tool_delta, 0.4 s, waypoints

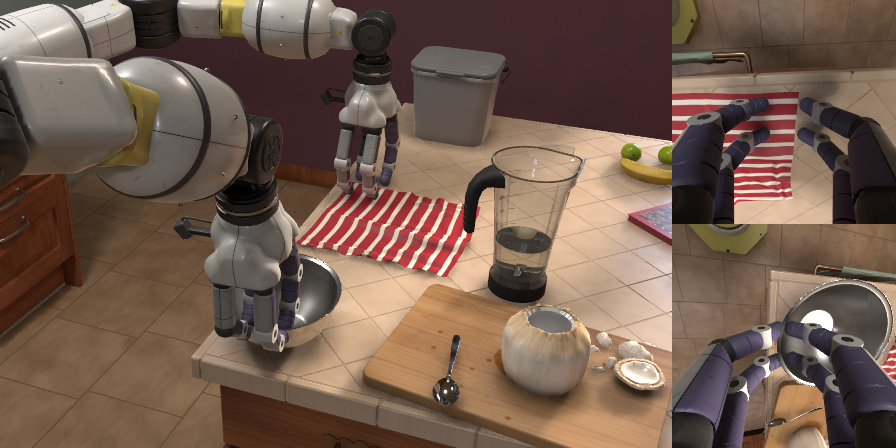R -94 739 1014, 5 98 20, 24 -21 95, 0, tips 30 -10 231, 29 14 232, -29 15 233, -29 -8 231. L 88 792 1650, 0 100 -1, 39 1 92, 50, tips 30 38 235, 29 -38 235, -29 -38 235, -29 38 234. Camera 816, 1 48 88, 100 -2 0

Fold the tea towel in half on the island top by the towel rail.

R500500500500500500500t498519491i502464480m502465481r502533481 L501496501500500500487t500493500i500507500m500507500r500494500
